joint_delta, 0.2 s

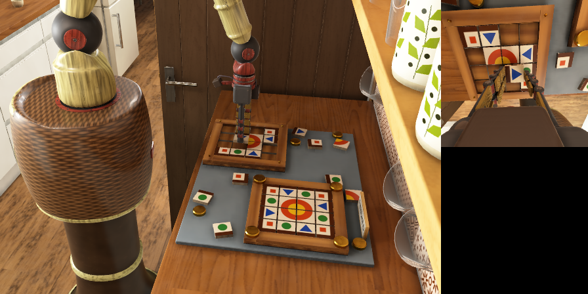R joints -8 14 44 101 -1 21 19, 482 60 86, -1 -1 -100, -19 -98 1, 45. Torso joints 417. Base. Camera 385 -1160 843, 2 83 -55, 100 -2 0

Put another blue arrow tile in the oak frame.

R442513495483510504543492 B500500500
